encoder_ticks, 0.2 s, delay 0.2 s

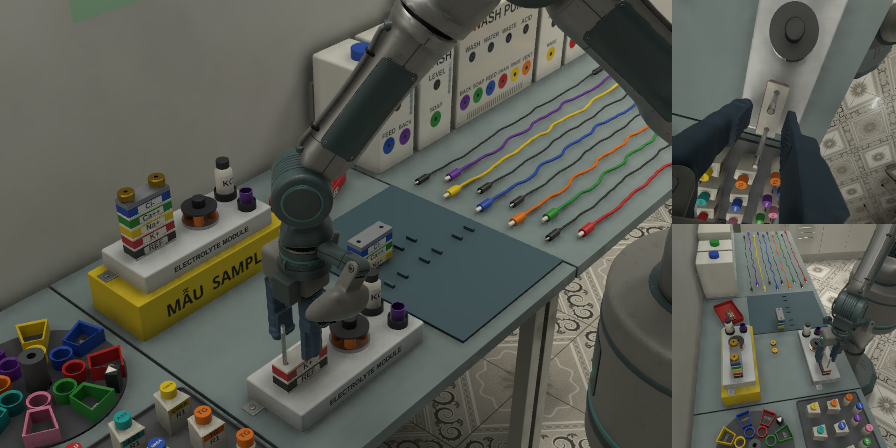R joints -27 39 106 0 35 -45, 513 244 100, 1 0 -100, -95 30 -1, 40. Torso joints 264. Base. Camera 47 1115 943, 36 -75 -55, -91 -42 -2
1742,2489,3250,2043,2448,1535,40,264,0,0,2048

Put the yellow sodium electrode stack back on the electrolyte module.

1790,2390,3264,2045,2534,1486,40,264,0,0,2048
